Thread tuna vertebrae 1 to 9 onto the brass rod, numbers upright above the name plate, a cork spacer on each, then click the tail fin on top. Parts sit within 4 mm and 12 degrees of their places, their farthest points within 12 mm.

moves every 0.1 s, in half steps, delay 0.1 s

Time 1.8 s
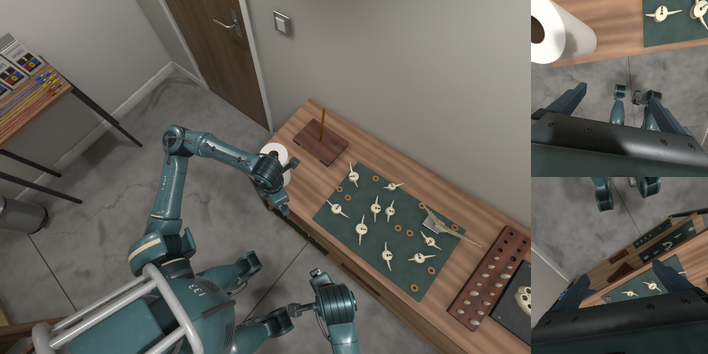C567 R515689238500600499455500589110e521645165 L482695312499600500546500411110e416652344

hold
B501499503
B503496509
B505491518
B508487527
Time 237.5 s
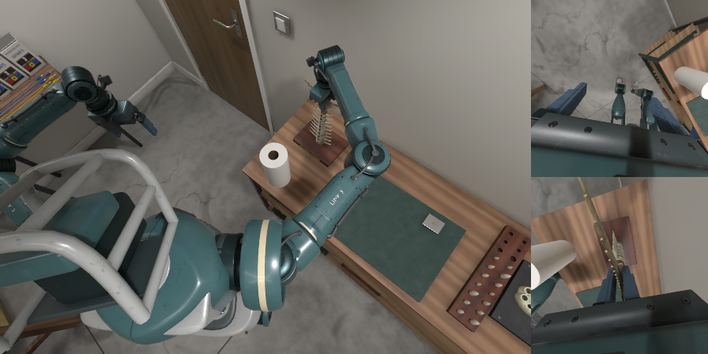C567 R528688389502600504571496570014e540640313 L379653354500600499600500496110e318610313

hold
R501502502
R501506502
R501510502
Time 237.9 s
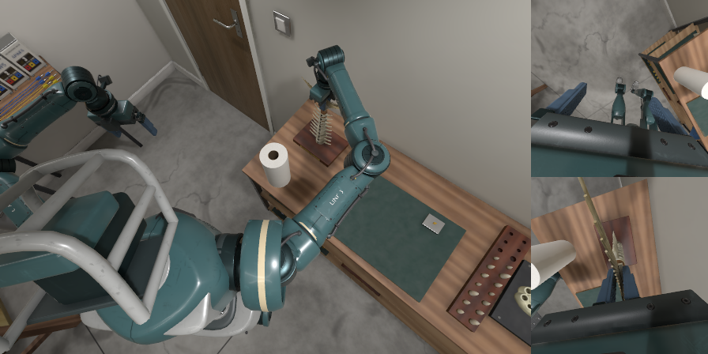C567 R528689389502600504571496570014e540640313 L379653354500600499600500496110e318610313

R501514502
R501514502
R501514502
R501516502
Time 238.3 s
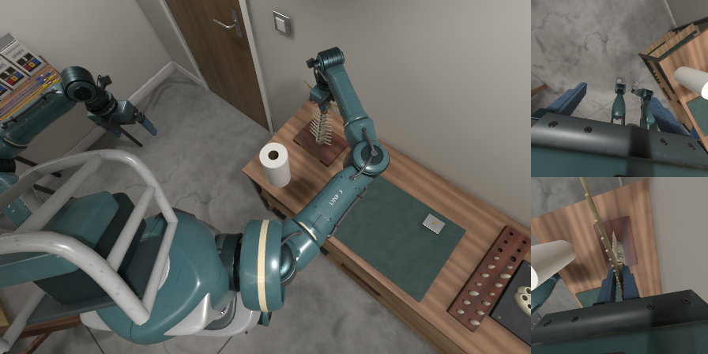C567 R528690389502600504571496570014e540640314 L378653354500600499600500496110e318610313

hold
hold
R502514499
R502518499
R502522499
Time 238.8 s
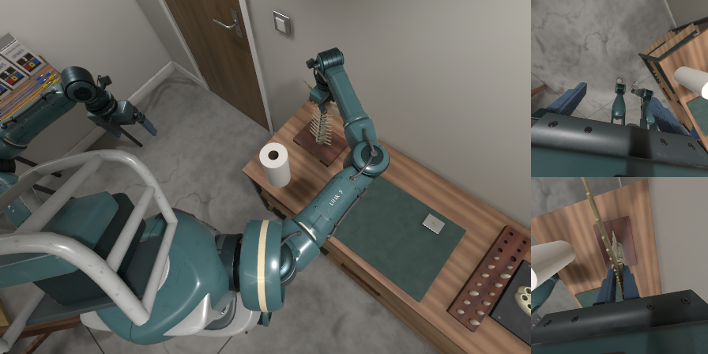C567 R528691389502600504571496570014e540641313 L378653354500600499600500496110e318610313

R501524502
R501528502
hold
hold
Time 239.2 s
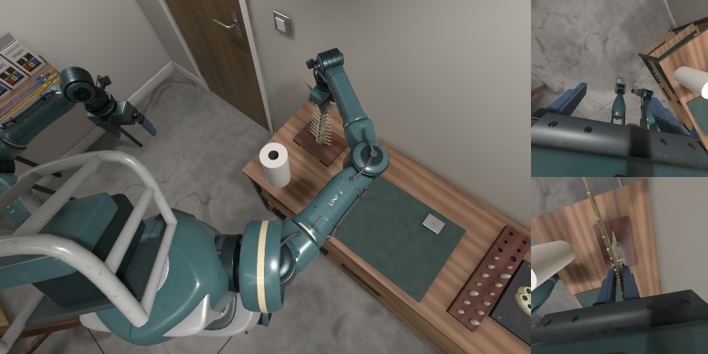C567 R528691389502600504571496570014e540641314 L378653354500600499600500496110e318610313

R503524500
R503518500
R503512500
R501508502
R501502502
R501498502
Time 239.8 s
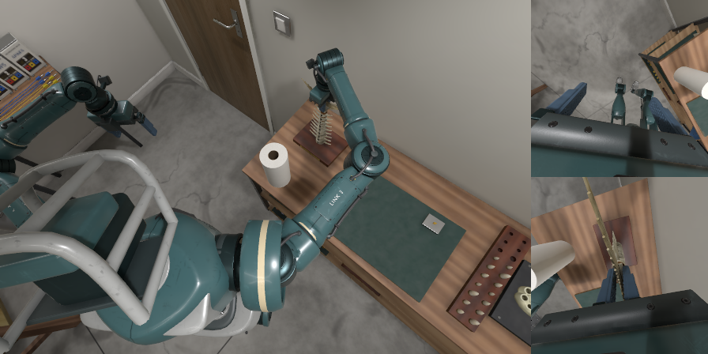C567 R528691389502600504571496570014e540641313 L378653354500600499600500496110e318610313

hold
hold
hold
R500500500
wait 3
R500500500500500500540
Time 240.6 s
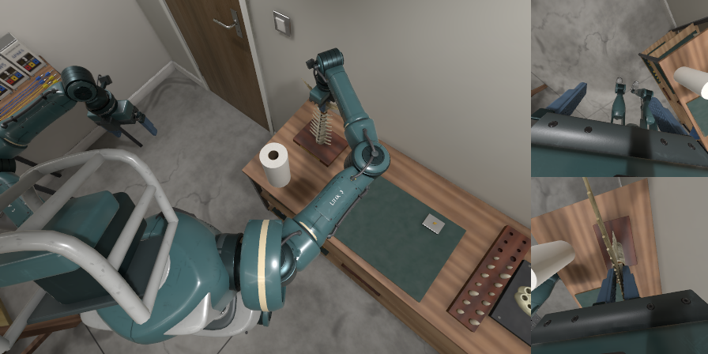C567 R528691389502600504571496570014e540640313 L379653354500600499600500496110e318610313

R501498502500500500540
R503498500500500500540
R500498500500498500540
R499500498500498500533
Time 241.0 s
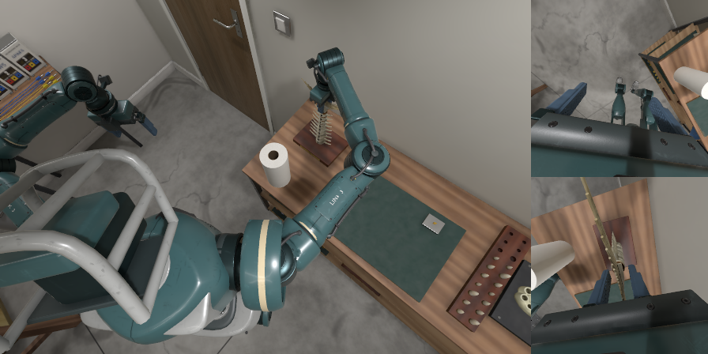C567 R529690389502600504571496570041e540640313 L379653354500600499600500496110e318610313

hold
hold
hold
hold
